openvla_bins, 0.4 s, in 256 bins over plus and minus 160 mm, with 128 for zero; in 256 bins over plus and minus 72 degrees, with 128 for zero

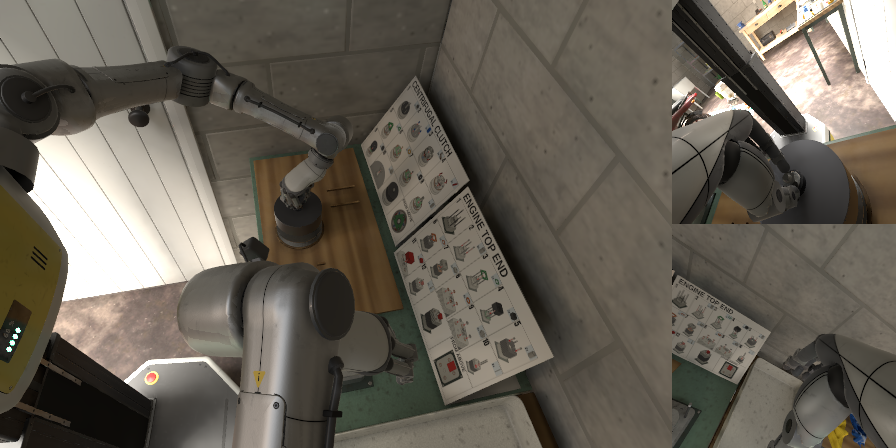R 19 172 538, -2 58 82, 100 -4 6, 104, tips 9 -10 133, 25 112 135, 7 113 135, -11 113 131. L -104 -59 1140, -3 57 82, 82 -46 34, 9, tips 16 -33 133, 17 -68 135, 7 -48 68, -11 -47 60. Base. Camera 1041, 2 -57 -82

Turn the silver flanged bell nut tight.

128 128 128 128 128 128 255 128 128 128 128 128 128 128 128 128 128 128 128 128 113 106 128 127 127 56 127 135 128 128 121 128 128 128 133 128 131 134 128 128 128
